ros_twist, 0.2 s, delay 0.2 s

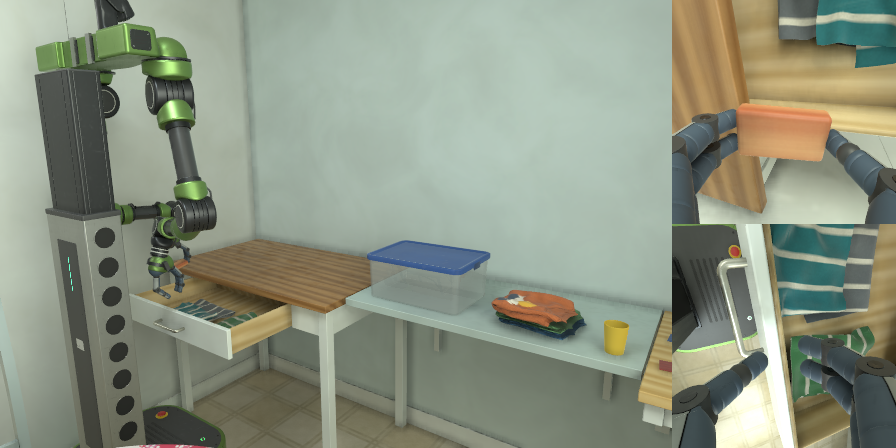R 139 -47 826, 32 -2 -95, 95 -3 32, 26, tips 0 -23 145, 12 21 147, -12 21 147. L 347 226 837, 32 7 -95, -94 16 -30, 69, tips 0 42 145, 12 -45 147, -12 -44 147. Base. Camera -821 -1552 1400, 77 60 -20, 61 -79 -2

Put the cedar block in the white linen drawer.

right_twist: {linear: {x: -0.052, y: 0.019, z: -0.069}, angular: {x: -0.03, y: 0.06, z: 0.03}}
right_gripper: {position: 0.025}
right_thumb: {thumb_x: 0.000, thumb_y: 0.000, thumb_z: 0.000}
right_index: {index_x: 0.000, index_y: 0.000, index_z: 0.000}
right_middle: {middle_x: 0.000, middle_y: -0.008, middle_z: 0.000}
left_twist: {linear: {x: -0.011, y: 0.002, z: -0.109}, angular: {x: -0.07, y: 0.28, z: 0.19}}
left_gripper: {position: 0.054}
left_thumb: {thumb_x: 0.000, thumb_y: 0.000, thumb_z: 0.000}
left_index: {index_x: 0.000, index_y: 0.000, index_z: 0.000}
left_middle: {middle_x: 0.000, middle_y: 0.000, middle_z: 0.000}
cmd_vel: {linear: {x: 0.000, y: 0.000}, angular: {z: 0.00}}
